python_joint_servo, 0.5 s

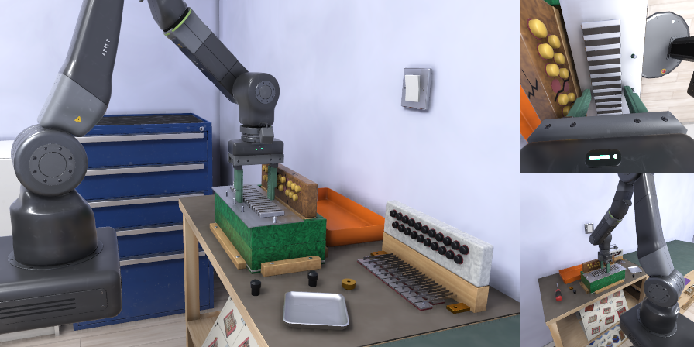R joints -12 29 104 0 47 101, 462 16 112, 0 0 -100, -100 -1 0, 62. Torso joints 487. Base. Camera 161 -893 387, 32 92 -23, 95 -32 1
arm.servo_j([-0.201, 0.510, 1.808, 0.001, 0.825, 1.763])
arm.gripper.move(0.062)
torso.move(0.487)
base.move(0.000, 0.000, 0.000)

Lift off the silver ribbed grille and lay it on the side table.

arm.servo_j([-0.200, 0.512, 1.805, 0.002, 0.829, 1.761])
arm.gripper.move(0.040)
